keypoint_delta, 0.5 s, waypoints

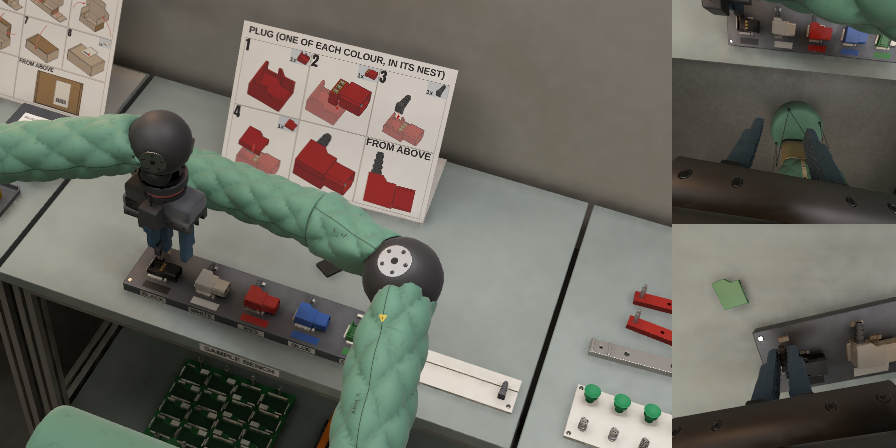R -247 1473 1329, 0 100 0, 93 0 -36, 11. L -193 1231 1106, 0 100 0, 88 0 -48, 49. Base. Camera 1532, 3 73 69, 100 -5 0

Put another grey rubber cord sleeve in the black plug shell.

R504500499509499496490499504 L503500500500499499500499499 B500500500
